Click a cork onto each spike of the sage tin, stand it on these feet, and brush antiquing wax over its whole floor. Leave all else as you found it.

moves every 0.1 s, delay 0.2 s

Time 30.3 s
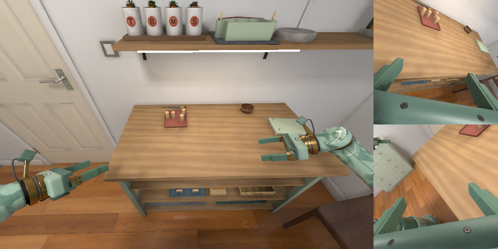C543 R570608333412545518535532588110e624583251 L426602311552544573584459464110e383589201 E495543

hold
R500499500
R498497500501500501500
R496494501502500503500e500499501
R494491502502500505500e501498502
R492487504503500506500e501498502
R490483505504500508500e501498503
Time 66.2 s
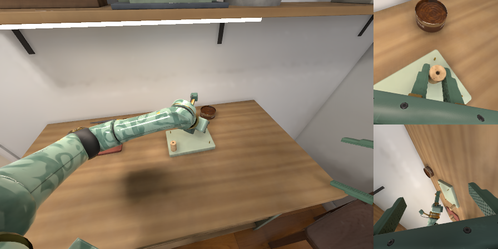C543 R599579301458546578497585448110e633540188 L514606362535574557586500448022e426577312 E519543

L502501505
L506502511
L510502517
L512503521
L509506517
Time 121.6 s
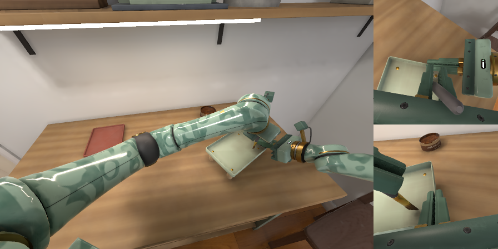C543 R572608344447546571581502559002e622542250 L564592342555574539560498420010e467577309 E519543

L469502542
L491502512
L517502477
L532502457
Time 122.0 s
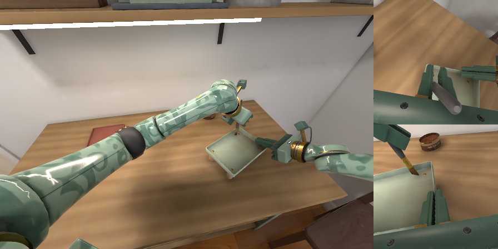C543 R571608344447546571581502559002e622542250 L553592356555574538560497420010e459576312 E519543

L535502453
L535502452
L531502458
L509502488e508504493
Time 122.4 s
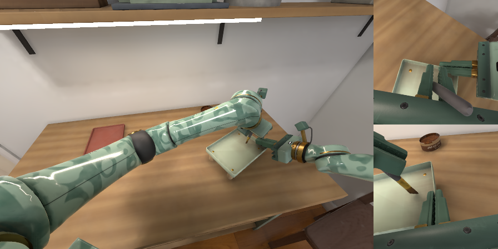C543 R572608344447546571581502559002e622542250 L565592340553574541560501420010e468577309 E519543

L486502520
L470503540
L467503544
L467503544
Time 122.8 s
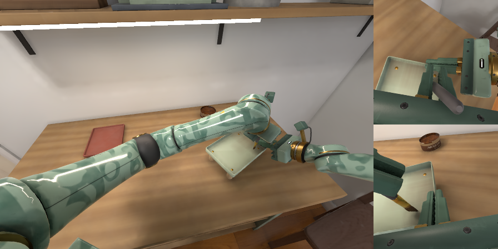C543 R572608344447546571581502559002e622542250 L564592341555574539560498420010e468578308 E519543

L469503542
L479503528
L491503513
hold
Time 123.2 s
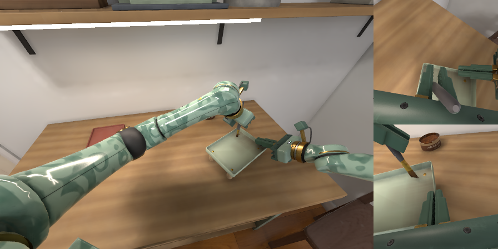C543 R571608344447546571581502559002e622542250 L554592355555574538560497420010e460576312 E519543

hold
L511502486
L524501470
L534501458
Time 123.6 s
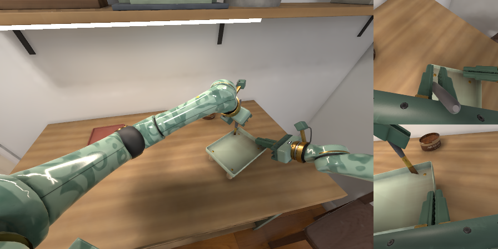C543 R572608344447546571581502559002e622542250 L553592356554574539560498420010e459576312 E519543

L535501458e530505486
L534501458
L529501464
L509501491
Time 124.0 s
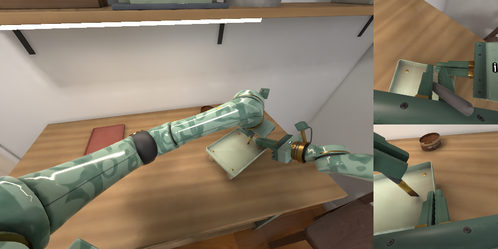C543 R572608344447546571581502559002e622542250 L568592338553575540560500420010e472577307 E519543

L485502522
L469502541
L465502544
L465502543
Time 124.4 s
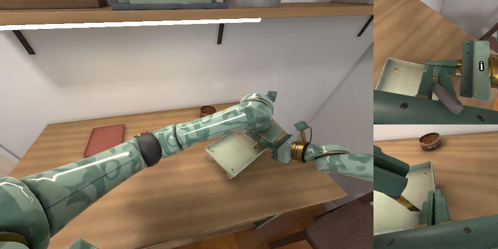C543 R571608344447546571581502559002e622542250 L567592339554574539560498420010e472577307 E519543

L467502540
L478502527
hold
L497502504
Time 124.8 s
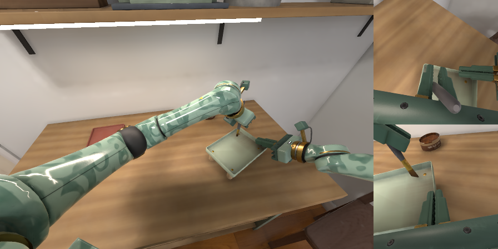C543 R572608344447546571581502559002e622542250 L554592355554574539560498420010e460576312 E519543

hold
L500502500
L511502486
L523501469e521505491
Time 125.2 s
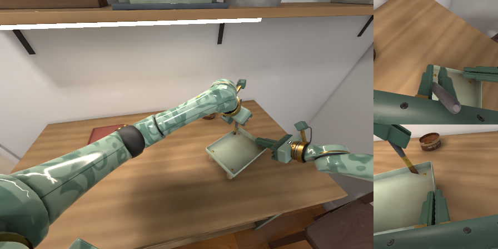C543 R571608344447546571581502559002e622542250 L553592356555574539560498420010e459575313 E519543

L532502458
L535502458
L534501459
L530501463
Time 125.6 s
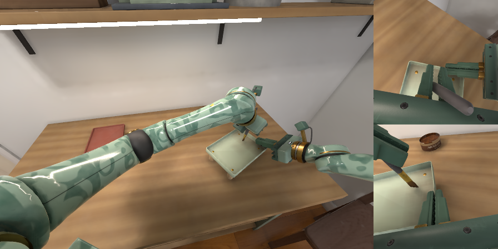C543 R572608344447546571581502559002e622542250 L564592342553574541560501420010e469577309 E519543

L509502491
L485502522
L469502541
L466502544
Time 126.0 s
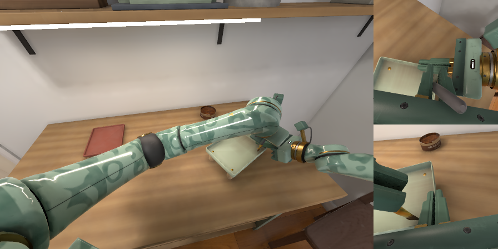C543 R571608344447546571581502559002e622542250 L570592336554574539560499420010e474576306 E519543

L466502542
L467502540e475501508
L477502527
hold
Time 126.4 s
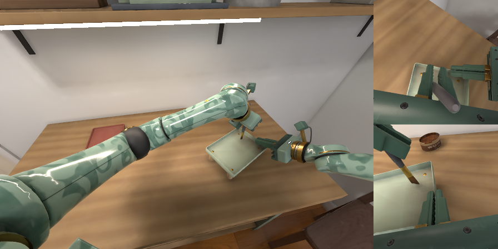C543 R571608344447546571581502559002e622542250 L555592354554574539560498420010e461576312 E519543

L497502504
hold
L500502500
L511502486
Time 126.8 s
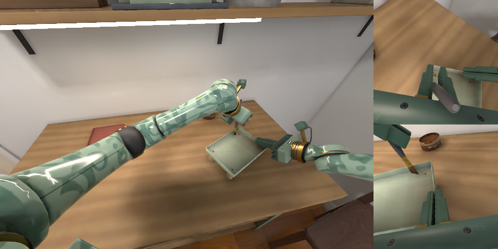C543 R571608344447546571581502559002e622542250 L553592356555574539560498420010e459576312 E519543

L524501469
L532502458
L533502458
L533501457
